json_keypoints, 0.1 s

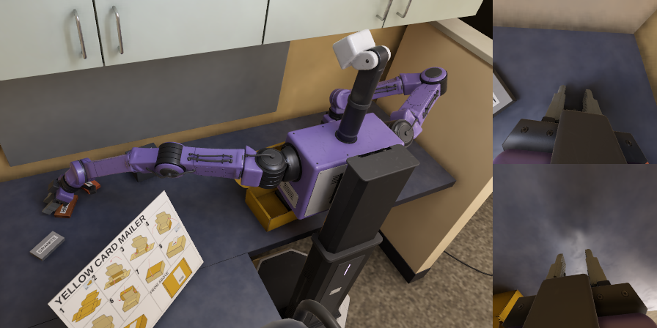R 359 -239 71, 0 0 -100, 1 -100 0, 40. L 414 887 23, 14 65 -75, 98 -21 0, 36. Base. Camera -629 744 1188, 61 -36 -71, -42 -90 11
{"right": {"points": [359.4, -238.8, 191.2, 359.1, -209.1, 71.1, 359.5, -269.2, 71.3]}, "left": {"points": [397.5, 809.3, 112.8, 441.2, 881.6, 23.2, 386.8, 893.1, 23.2]}, "base": [0.0, 0.0, 0.000]}

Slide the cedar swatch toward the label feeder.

{"right": {"points": [359.4, -238.8, 191.1, 359.0, -209.2, 71.0, 359.4, -269.3, 71.2]}, "left": {"points": [404.8, 798.7, 116.4, 447.5, 867.1, 23.3, 393.1, 878.5, 23.3]}}
